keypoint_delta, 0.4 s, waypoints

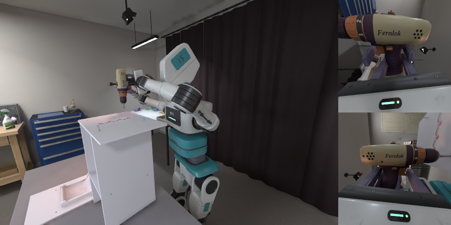R -229 9 888, 58 0 -82, 9 99 7, 90. L -229 -10 949, -44 -7 89, -12 -98 -14, 47. Base. Camera 703, -1 22 98, 100 3 0

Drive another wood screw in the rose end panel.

R499500511494498497494499494 L501499506502509500500489499 B500500500
